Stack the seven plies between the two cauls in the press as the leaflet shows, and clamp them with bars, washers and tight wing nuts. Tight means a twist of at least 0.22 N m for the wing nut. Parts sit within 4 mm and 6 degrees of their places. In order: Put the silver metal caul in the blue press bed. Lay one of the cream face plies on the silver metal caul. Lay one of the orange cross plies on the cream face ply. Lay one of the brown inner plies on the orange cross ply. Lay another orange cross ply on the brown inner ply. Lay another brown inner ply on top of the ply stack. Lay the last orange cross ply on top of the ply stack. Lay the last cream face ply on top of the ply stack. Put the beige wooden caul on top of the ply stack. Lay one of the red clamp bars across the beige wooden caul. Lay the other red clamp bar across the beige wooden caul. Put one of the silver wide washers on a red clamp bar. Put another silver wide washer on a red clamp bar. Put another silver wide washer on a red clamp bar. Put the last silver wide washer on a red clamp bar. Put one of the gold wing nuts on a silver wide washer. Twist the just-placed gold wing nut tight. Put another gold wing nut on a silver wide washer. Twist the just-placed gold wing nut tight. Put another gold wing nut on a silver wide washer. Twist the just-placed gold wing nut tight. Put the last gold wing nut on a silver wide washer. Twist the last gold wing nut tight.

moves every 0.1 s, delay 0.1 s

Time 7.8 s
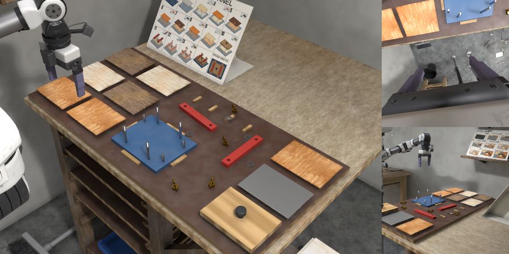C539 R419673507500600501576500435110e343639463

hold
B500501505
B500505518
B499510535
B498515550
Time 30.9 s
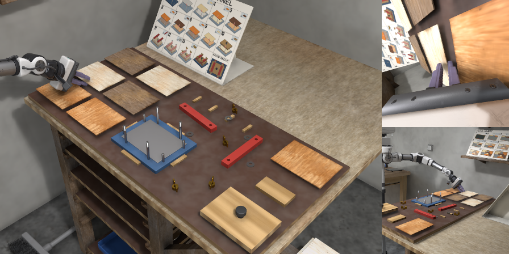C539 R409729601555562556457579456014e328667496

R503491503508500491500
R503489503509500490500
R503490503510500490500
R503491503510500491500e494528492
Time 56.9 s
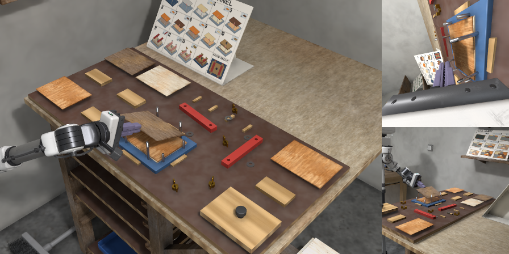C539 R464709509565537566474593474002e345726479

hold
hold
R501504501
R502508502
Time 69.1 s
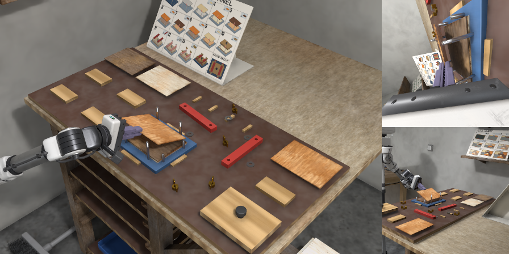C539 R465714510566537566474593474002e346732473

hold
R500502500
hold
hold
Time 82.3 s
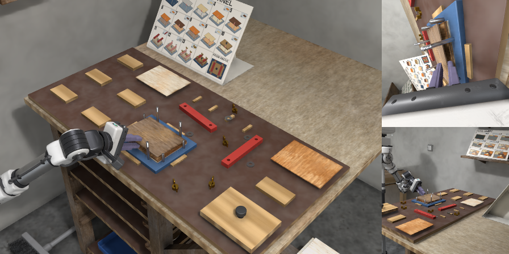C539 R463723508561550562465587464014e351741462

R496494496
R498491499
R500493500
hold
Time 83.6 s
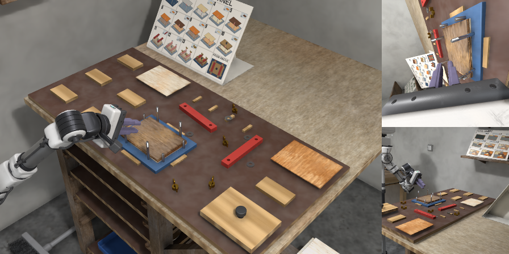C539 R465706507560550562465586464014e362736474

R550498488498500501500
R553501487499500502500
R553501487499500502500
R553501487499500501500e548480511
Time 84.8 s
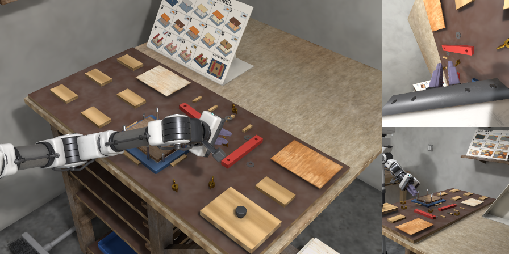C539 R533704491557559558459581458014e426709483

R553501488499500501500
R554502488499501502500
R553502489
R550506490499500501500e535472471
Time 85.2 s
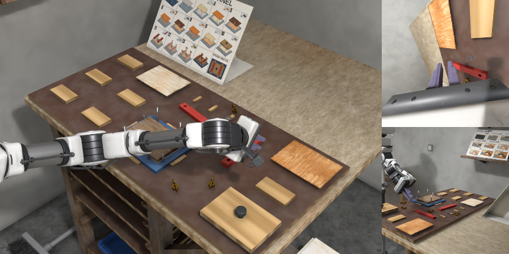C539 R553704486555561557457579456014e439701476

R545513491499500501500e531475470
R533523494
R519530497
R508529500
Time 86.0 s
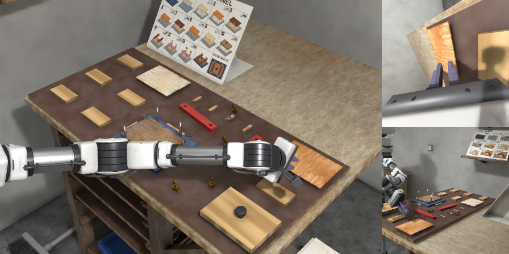C539 R574719481555563556456578455014e453694460

hold
R501507500
R502514500
R503519500
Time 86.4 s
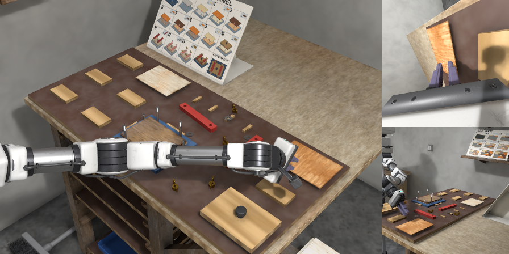C539 R574720482555563556456578456014e453695459

R504520502
R505517503
R506512505
R506507505
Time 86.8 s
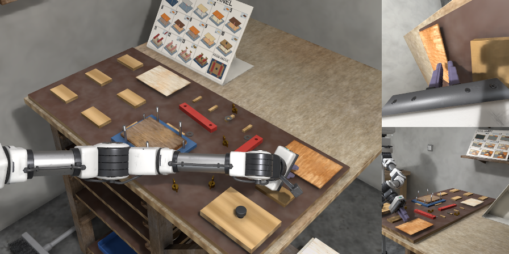C539 R576728482555563556456578456014e454695456

R505505506
R505503505
R506500506
R506495506503500497500
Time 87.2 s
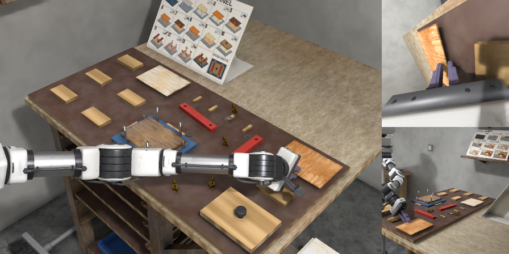C539 R578729484555563556456578456014e456694455

R505489505507500493500
R504485503509500490500
R504482504510500490500
R504483504509500491500
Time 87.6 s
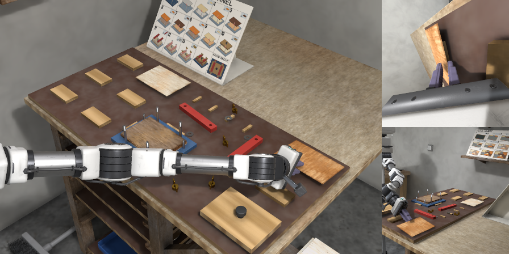C539 R580725487560551561464586463014e454695456

R503487503507500493500
R501492502
hold
hold
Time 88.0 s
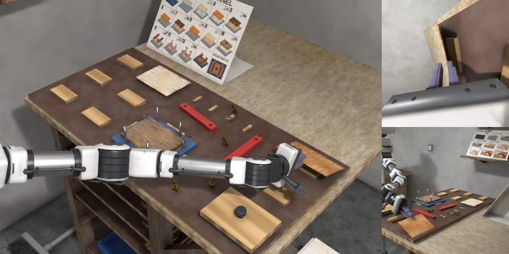C539 R581720488564541565471591471014e454696457

R501500499500500500487
hold
R500500500
hold
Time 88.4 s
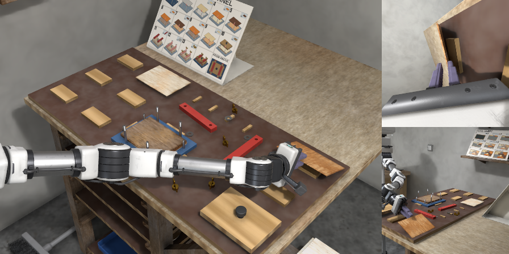C539 R581720488564541565471591471013e454696457

hold
hold
R495493500
R489484501
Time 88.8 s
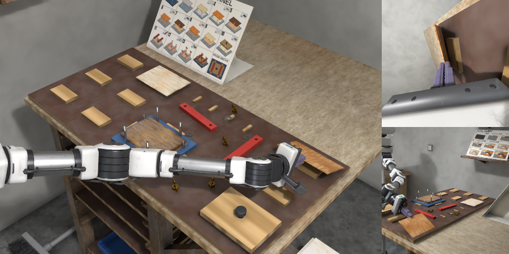C539 R581720488564541565471591471002e453696458

R480473504e484502526
R472466506
R463466507
R456472508
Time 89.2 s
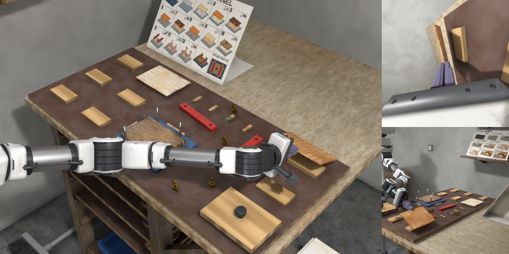C539 R572708489564541565471591471002e445698470

R450480510
R445487511499500501500
R443492511e459518527
R442494511
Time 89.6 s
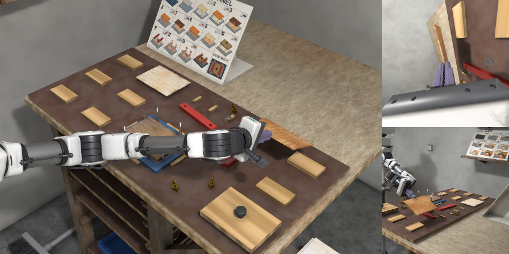C539 R553701493564541565471591470002e433704480

R442495511
R442494511499499501500
R443494511
R443495511499499501500
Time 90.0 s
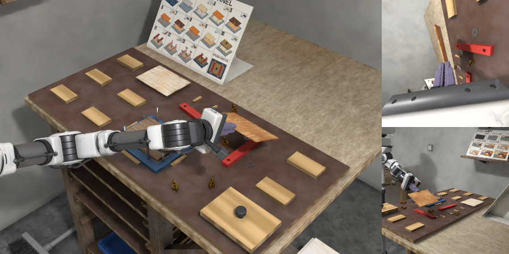C539 R528698497564542565470591470002e415712488

R442495511e455513508
R442495511499500502500
R442495511
R443495511
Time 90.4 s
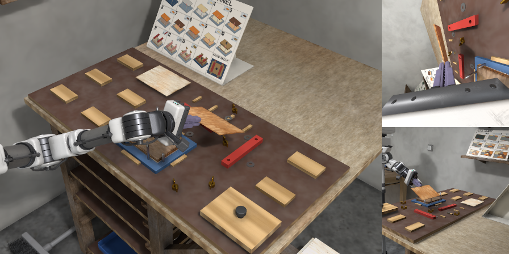C539 R501695502563544564469590469002e391720491

R445496511499499501500
R448498510
R451500509
R454502509
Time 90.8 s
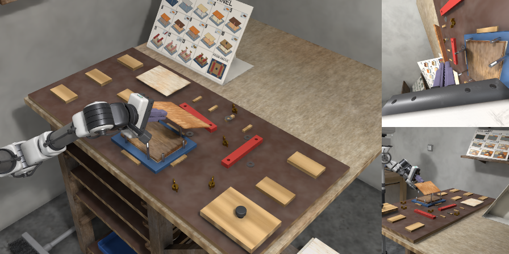C539 R478694506562545564468589468002e373726487

R462507508501500499500
R472514506e465519475
R485524505502500497500e470522467
R496531503503500496500
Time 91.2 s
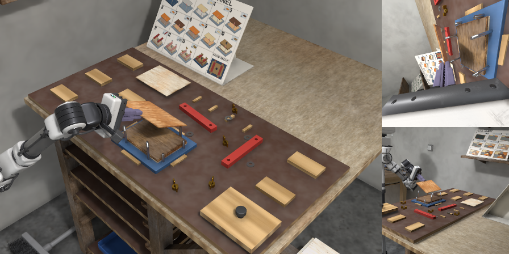C539 R464698508563543565470590469002e358734476

R502529501504499497500
R502521500503500498500
R501511500
R500504500500500499500
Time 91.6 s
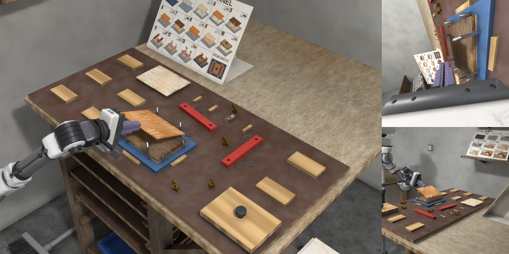C539 R464709509564537567473593474002e353740466

R500501500
hold
R500501501
R501505502
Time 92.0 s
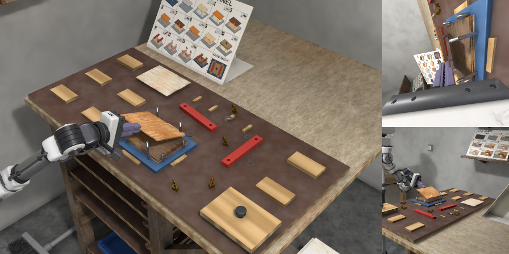C539 R464709509564537567474593474002e353740465

R502509502501500499500
R502512502
R502512501500500500512
R501508501500500500500
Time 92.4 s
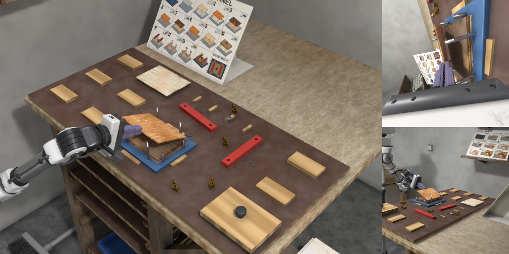C539 R464713510565536567475593474002e351741463

hold
R500500500
R500500499
R500504499498500502500
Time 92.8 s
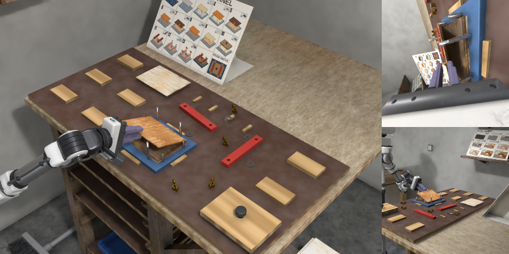C539 R465715510565536567475593474014e350741462

R499510499495501504500
R499516499493501506500
R498518498493500507500e504500503
R497514497495500506500e503501500
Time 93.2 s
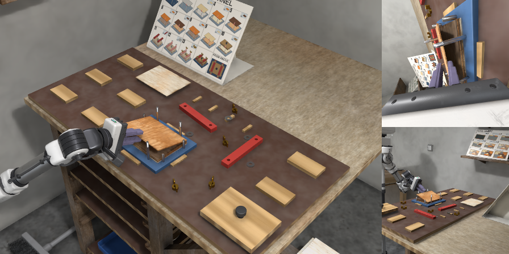C539 R464720510563545564469589468014e351741464

R495508495497500503500
R494502494
R494498494
R496494496
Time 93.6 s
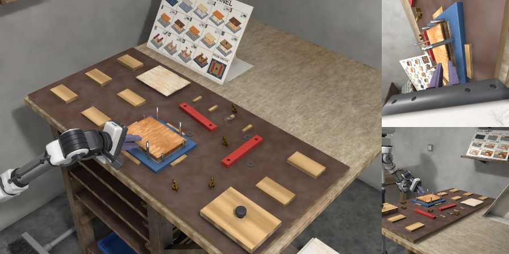C539 R463722508561550562465587465014e351741463

R498492499
R500493500
R500497500
hold
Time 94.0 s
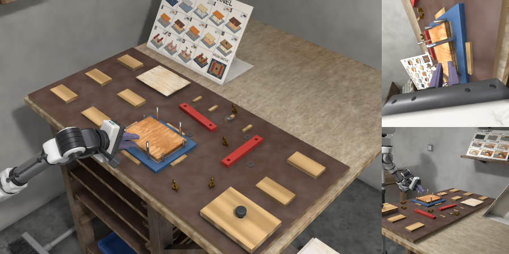C539 R462720507561550562465587464014e351741464

hold
R501492500
R501483501
R502471504
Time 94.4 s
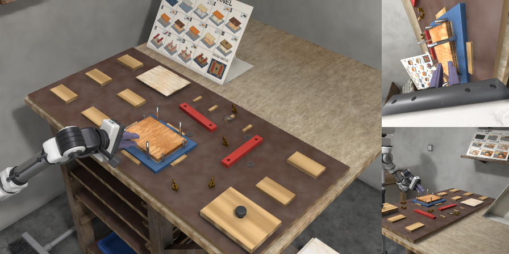C539 R462717507561550562465587464014e353740466

R502463509500500501500
R502469521499500501500
R502482535499500501500
R501493548498500502500
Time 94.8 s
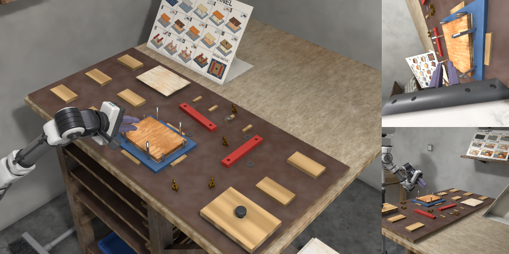C539 R463706511560551562465586464014e358735476

R501499554498500502500
R500501556498500502500
R500501556498500502500
R500501556498500502500
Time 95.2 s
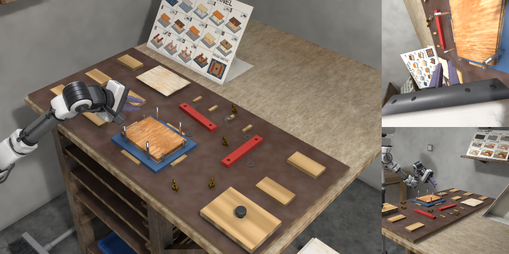C539 R463704535559555560462584461014e358725486

R500502557499500502500
R501502557499500502500
R500502557498500502500
R500502557498500502500e508474519
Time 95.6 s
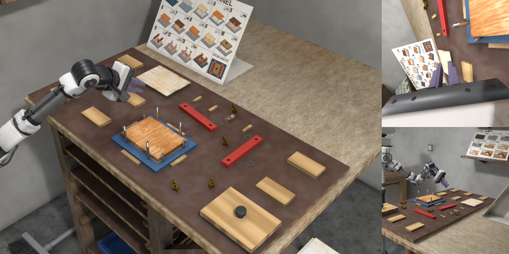C539 R463704559557558558459581458014e360715494

R500502556498499502500e510473519
R500507554499499502500
R500514549499500502500
R499523536
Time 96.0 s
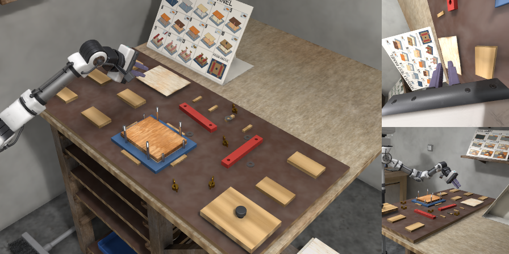C539 R464706582555562556457579456014e365706501

R499530522500500501500
R499531510
R499524503
R500512500
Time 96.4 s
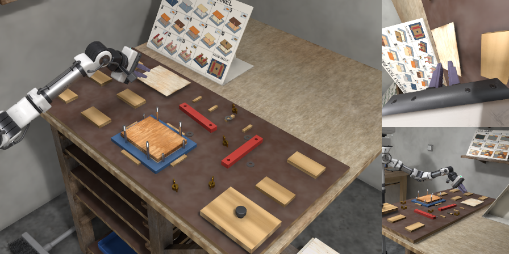C539 R463715590555563555456578455014e368707500

hold
R500500500
hold
R500502500
R501507501
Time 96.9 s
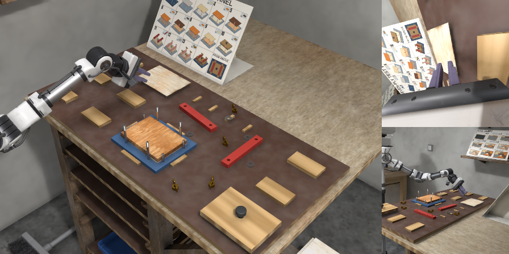C539 R463718590555563556456578455014e368709499

R502513501
R503518502
R504520502
R505517503
